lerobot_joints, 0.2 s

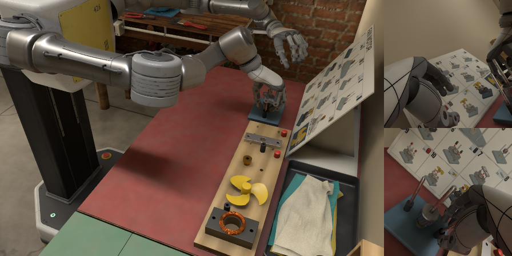R joints 89 24 -87 97 51 -73 92, 661 123 60, 0 0 -100, 98 18 0, 22, tips 15 31 134, 26 69 135, 6 70 135, -11 43 71. L joints 26 68 -18 102 124 -27 -43, 690 326 119, 45 -58 -69, -54 43 -72, 39, tips 14 -23 134, 25 -79 136, 7 -79 135, -11 -80 132. Torso joints 563. Base. Camera 785 -778 677, -30 72 -63, 92 39 1
{"right_j1.pos": 89.2, "right_j2.pos": 23.6, "right_j3.pos": -87.4, "right_j4.pos": 97.2, "right_j5.pos": 50.9, "right_j6.pos": -72.8, "right_j7.pos": 91.6, "right_grip.pos": 21, "right_thumb_x.pos": 15.3, "right_thumb_y.pos": 31.2, "right_thumb_z.pos": 134.5, "right_index_x.pos": 25.7, "right_index_y.pos": 69.2, "right_index_z.pos": 135.3, "right_middle_x.pos": 6.3, "right_middle_y.pos": 69.8, "right_middle_z.pos": 135.4, "right_ring_x.pos": -10.8, "right_ring_y.pos": 43.4, "right_ring_z.pos": 71.3, "left_j1.pos": 25.6, "left_j2.pos": 68.1, "left_j3.pos": -17.8, "left_j4.pos": 101.8, "left_j5.pos": 124.2, "left_j6.pos": -27.3, "left_j7.pos": -43.2, "left_grip.pos": 38, "left_thumb_x.pos": 14.1, "left_thumb_y.pos": -23.1, "left_thumb_z.pos": 134.2, "left_index_x.pos": 25.1, "left_index_y.pos": -78.9, "left_index_z.pos": 135.6, "left_middle_x.pos": 6.8, "left_middle_y.pos": -78.6, "left_middle_z.pos": 135.3, "left_ring_x.pos": -11.3, "left_ring_y.pos": -79.6, "left_ring_z.pos": 131.6, "t1.pos": 563.1, "forward.pos": 0.0, "left.pos": 0.0, "turn_left.pos": 0.0}

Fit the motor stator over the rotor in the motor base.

{"right_j1.pos": 90.2, "right_j2.pos": 23.9, "right_j3.pos": -86.4, "right_j4.pos": 97.5, "right_j5.pos": 52.2, "right_j6.pos": -73.5, "right_j7.pos": 91.0, "right_grip.pos": 22, "right_thumb_x.pos": 15.2, "right_thumb_y.pos": 30.8, "right_thumb_z.pos": 134.6, "right_index_x.pos": 25.7, "right_index_y.pos": 70.2, "right_index_z.pos": 135.3, "right_middle_x.pos": 6.3, "right_middle_y.pos": 70.3, "right_middle_z.pos": 135.5, "right_ring_x.pos": -10.8, "right_ring_y.pos": 43.4, "right_ring_z.pos": 71.4, "left_j1.pos": 25.6, "left_j2.pos": 68.1, "left_j3.pos": -17.8, "left_j4.pos": 101.8, "left_j5.pos": 124.2, "left_j6.pos": -27.4, "left_j7.pos": -43.2, "left_grip.pos": 38, "left_thumb_x.pos": 14.4, "left_thumb_y.pos": -23.4, "left_thumb_z.pos": 134.2, "left_index_x.pos": 25.1, "left_index_y.pos": -78.9, "left_index_z.pos": 135.6, "left_middle_x.pos": 6.7, "left_middle_y.pos": -78.8, "left_middle_z.pos": 135.3, "left_ring_x.pos": -11.2, "left_ring_y.pos": -79.6, "left_ring_z.pos": 131.6, "t1.pos": 563.2, "forward.pos": 0.0, "left.pos": 0.1, "turn_left.pos": 0.0}
